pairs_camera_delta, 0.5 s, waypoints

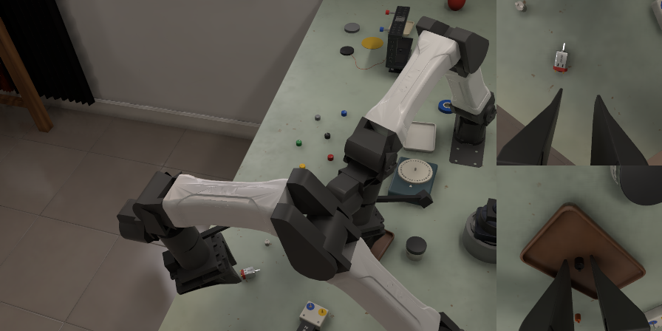R 232 148 1061, -7 74 67, 32 66 -68, 24. L -25 192 982, 29 62 73, 25 69 -68, 36. Camera 900, -11 -70 -71

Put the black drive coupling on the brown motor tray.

R: position x=+3 y=-50 z=-23 rotation rx=+0.1 ry=+0.1 rz=-0.1 | L: position x=+0 y=+0 z=+0
